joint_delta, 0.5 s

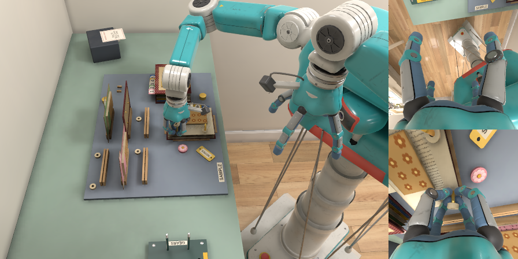R joints 14 77 -25 119 73 -85 46, 340 -427 43, 0 0 -100, 99 -14 0, 10, tips 0 -12 123, 12 0 123, 0 12 123, -13 0 123. L joints 117 25 -64 83 -64 103 -1, 352 -35 397, 0 0 -100, 0 -100 0, 126, tips 0 73 123, 73 0 123, 0 -73 123, -73 0 123. Torso joints 444. Base. Camera 802 144 883, -45 -48 -75, -75 66 3

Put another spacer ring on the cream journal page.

R498499499499499502499499t500498499i501500499m500501499r500500499 L500499500498500500499500 B500500500
